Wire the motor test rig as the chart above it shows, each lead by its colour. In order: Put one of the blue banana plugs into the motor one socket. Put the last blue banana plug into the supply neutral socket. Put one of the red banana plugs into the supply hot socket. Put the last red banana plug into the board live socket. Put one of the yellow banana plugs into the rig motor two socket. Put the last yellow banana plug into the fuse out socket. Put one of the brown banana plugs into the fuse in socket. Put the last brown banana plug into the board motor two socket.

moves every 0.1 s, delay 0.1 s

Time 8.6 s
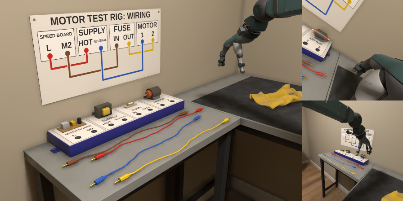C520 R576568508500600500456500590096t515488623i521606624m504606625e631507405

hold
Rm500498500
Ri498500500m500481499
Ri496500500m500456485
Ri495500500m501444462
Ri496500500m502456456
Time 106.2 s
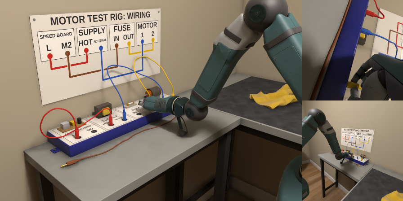C520 R500605505483535592404472492000t511538604i519557607m506545562e570515429

R500506501
R500504501
R500501500
hold
hold
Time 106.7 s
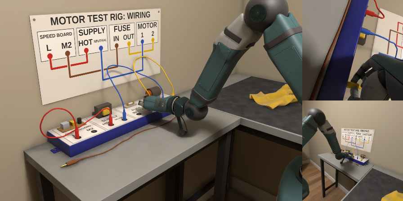C520 R500605505483535592404472493000t512538604i519557607m506545562e570515428

R500502500500500500500t505513493i503486493
Rt502505498i501495498
Rt500499500i500501500
Rt500497501i500503500
Rt500496500i500504500
hold
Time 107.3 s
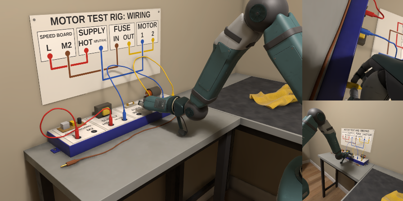C520 R500605504483535592404472493003t511535605i518560608m506545562e570515429

hold
Rt502499500m500499504
R501497500t504499501m500499506
R500487500500500502500t505499501m500500507
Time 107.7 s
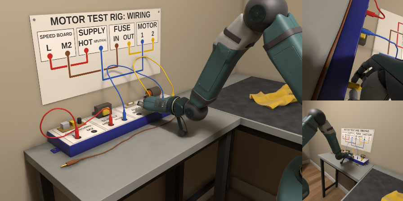C520 R500605505483535592404472493005t513533605i518562608m506544565e570515428

R500478501500500503500t504499501m500500506
R500483500500500502500i499501500m500500506
R500493500500500501500
Rm500500502
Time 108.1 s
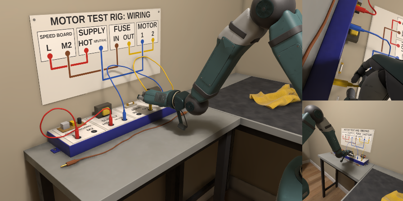C520 R500598505482535592405470493007t517532606i518563608m506544573e573512426

Rt501505501i501495500m500500502
hold
hold
Rt500500499i500498499m500499500
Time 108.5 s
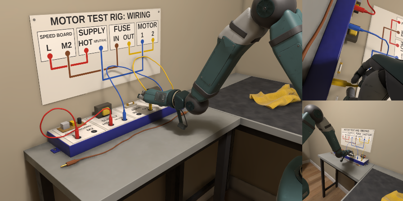C520 R500598505482535592405469493001t518535607i519559608m506544574e573512426

Rt501506496i501493496m500500497
Rt500499499i500498499m500500499
Rt500505497i501493497m500500498
Rt500503498m500500497
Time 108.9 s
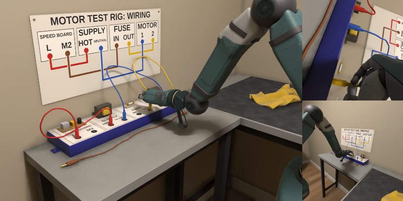C520 R500598505482535592405469493000t518537605i519554606m506543572e573512426

R500501500t500501500i500498500
Rt500499501i500500501m500500497
R500502500t500498501m500500497
R500504500t500499501i500500501m500500499
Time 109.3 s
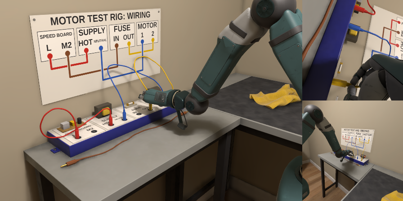C520 R500599505482535592405469493000t518537606i519554607m506544569e573512426

R500506501m500500501
R500507501m500500503
R500508500m500500503
R500509500
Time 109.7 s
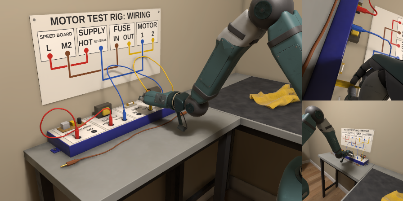C520 R500600505482534592405469493000t515537605i519555608m506543570e572513427

R500510500m500500502
R500509500
hold
R500504501
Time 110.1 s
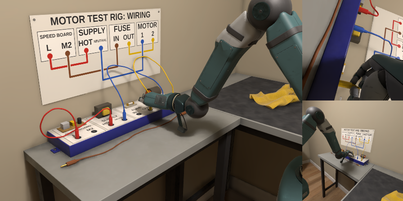C520 R500601505482534592405469493000t512538604i519556608m507543572e571514428

R500500501t504499502
R500498501t501500501i500499500
R500496500t499499500i500501500
Rt498497499i500504500
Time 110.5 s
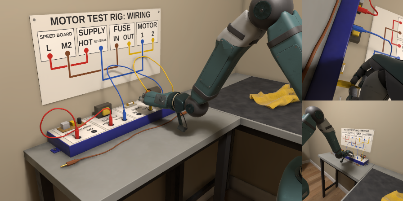C520 R500600505482535592405470493000t514537605i519556608m507543572e572513427

Rt498495500i499506500
Rt499496500i499506500
Rt502497501m500500501
Rt504499501
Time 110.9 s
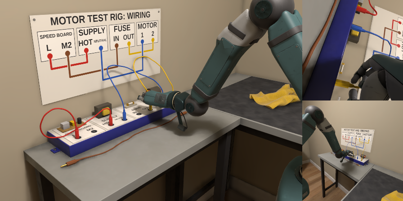C520 R500600505482535592405469493005t513533605i518562608m507543573e572513426

Rt504499501m500500502
Rt503499501
R500499497
R501497494500499500500i500500499
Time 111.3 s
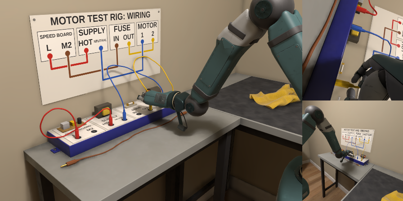C520 R500600504482535592405469493006t517532606i518563608m507543574e573513426

R502494489
R503492486499499501500t501497500i500503499
R504492487497499506500
R503492489494500512500t500495500i499504500
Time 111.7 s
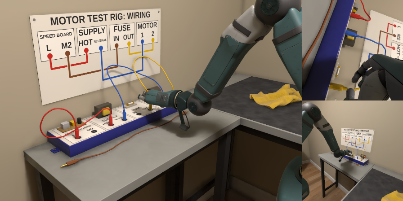C520 R501597499479536591406466492009t518530606i518565607m507543574e575510423

R503492489489501515500
R504491488484501516500t499495500i499504500
R504488489481502514500
R504487491479502512500t499495500i499505500
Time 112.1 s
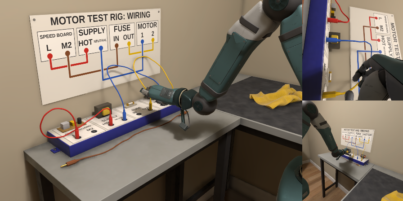C520 R502593494471549582416445504016t517525606i517569607m507543574e579507419

R506486493478503510500
R509486496478505508500t499495500i499506500
R513486501478506507500
R518487506479508505500t500496501i499505500
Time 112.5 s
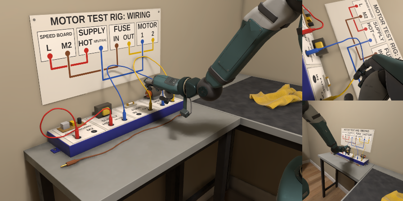C520 R506588491468570564425440528024t516520606i516575608m507543574e589502411

R529489515483510499500t500496501
R540492523489510492500t499494504i499505504
R543498526493507484500
R542505527495504479500i499504505
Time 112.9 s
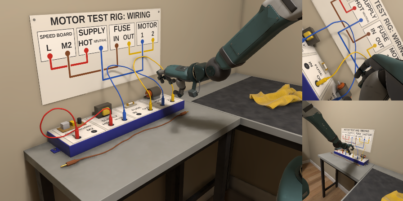C520 R521585499484583553425455549032t515514609i515580611m507543574e597500405

R538514526495501477500t500496504i500503504
R533521523493498477500t500496505i500505507
R523530517490497479500t500496507i500504506
R514537511488496482500t500497505
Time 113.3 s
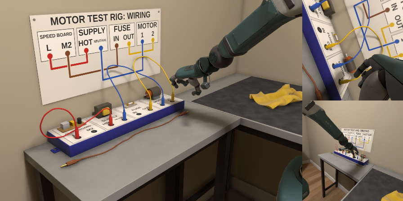C520 R536595507512589544415487550040t515510615i515586618m507543574e595501411

R507536506491497489500
R503529502496499496500
R501516500499500499500t500499501
hold
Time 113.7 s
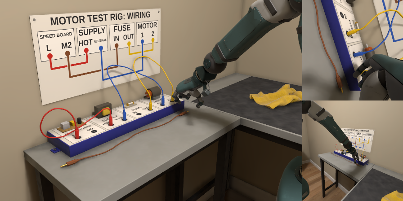C520 R538607509520591536413500549042t515508618i515586619m507543574e591504419

R500500500
hold
R500502500
R499510499501499500500
R499519498
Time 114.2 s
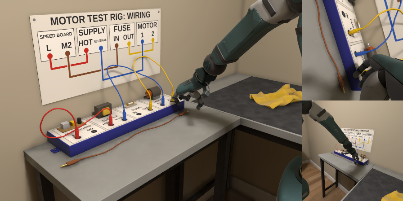C520 R538608509520591537413500549042t515507619i515586619m507543574e590504420

R499522498
R499519499500499500500t500502497i500498497
R500513500t500503500i500497500
R501507501500500500500t500508499i501492499m500500497
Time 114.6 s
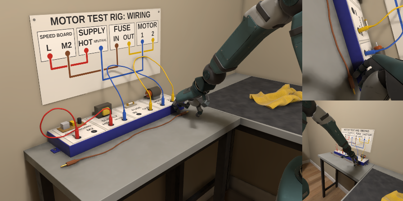C520 R537616508520590538412500547041t515508617i515585618m507543574e588506424

R502506501t500504494i500497494m499500500
R502508501t501504499i501497499
R501508500t502509499i501493499m500500498
R501506500500501500500t503516497i502486497
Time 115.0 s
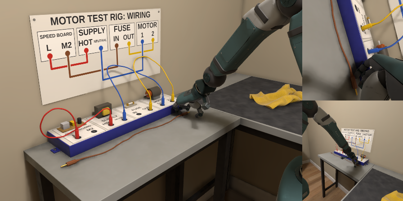C520 R538617509520590538412500548035t513512614i515580614m506543574e587506425

R501508501i502485495
R501508501i502489496m500500497
R501506501t503508495i502493494m500500497
Rt503507493i501494494m500500497
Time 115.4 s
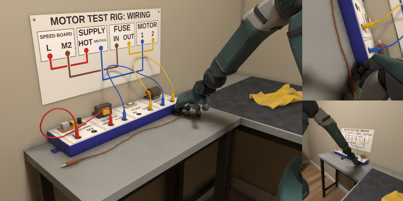C520 R538618509520590538412500548013t515527609i517566610m506543569e587507425

R500504501t503504494i501497495m500500497
R499501501t502502497i500499498
R500500500t501499500i500502501m501500500
R501500500t500497502i499502502m500500505
